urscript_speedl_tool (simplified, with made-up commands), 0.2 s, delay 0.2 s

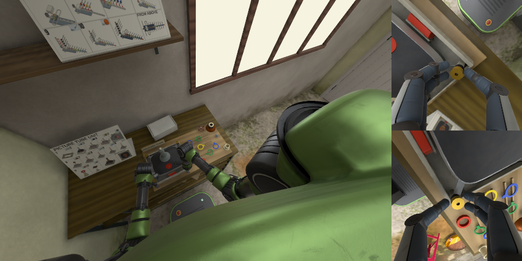R -59 938 286, -3 97 23, -12 -23 96, 27, tips 0 -23 145, 12 21 147, -12 22 147. L -281 938 175, 11 97 21, -46 23 -86, 27, tips 0 23 146, 12 -22 146, -12 -21 147. Base. Camera 1820, 0 85 52, 100 0 0

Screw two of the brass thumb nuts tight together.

right: speedl(in_tool([-0.003, 0.001, -0.002, 0.00, 0.42, -1.85]), a=5)
right: rq_move(201)
right: set_thumb([0.000, 0.000, 0.000])
right: set_index([0.000, 0.000, 0.000])
right: set_middle([0.000, 0.000, 0.000])
left: speedl(in_tool([0.008, -0.003, -0.004, 0.03, -0.44, -1.85]), a=5)
left: rq_move(200)
left: set_thumb([0.000, 0.000, 0.000])
left: set_index([0.000, 0.000, 0.000])
left: set_middle([0.000, 0.000, 0.000])
set_base([0.000, 0.000, 0.00])
